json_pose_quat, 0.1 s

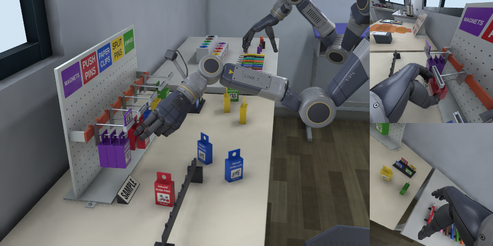R 462 -324 983, 0 0 -100, 100 0 0, 96, tips 15 -12 123, 21 106 124, 4 106 125, -13 107 122, -28 104 102. L 721 383 934, 71 1 -70, 1 -100 -1, 39, tips 15 -17 125, 24 -72 126, 6 -72 125, -10 -42 57, -22 -41 52. Base. Camera 385 1330 1388, 21 -89 -40, -98 -22 -3
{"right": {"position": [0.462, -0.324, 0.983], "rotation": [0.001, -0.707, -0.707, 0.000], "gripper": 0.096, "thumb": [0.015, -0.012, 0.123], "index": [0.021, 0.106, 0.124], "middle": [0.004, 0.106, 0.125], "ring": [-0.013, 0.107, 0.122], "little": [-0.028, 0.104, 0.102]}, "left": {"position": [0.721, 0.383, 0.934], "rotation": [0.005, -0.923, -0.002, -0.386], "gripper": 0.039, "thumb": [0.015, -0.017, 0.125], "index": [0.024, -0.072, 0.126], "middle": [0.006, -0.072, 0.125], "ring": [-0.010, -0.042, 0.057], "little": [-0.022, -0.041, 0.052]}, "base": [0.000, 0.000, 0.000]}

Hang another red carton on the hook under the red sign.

{"left": {"position": [0.730, 0.383, 0.934], "rotation": [0.005, -0.922, -0.002, -0.386], "gripper": 0.024, "thumb": [0.015, -0.025, 0.124], "index": [0.023, -0.068, 0.125], "middle": [0.006, -0.067, 0.124], "ring": [-0.011, -0.042, 0.057], "little": [-0.021, -0.041, 0.052]}}
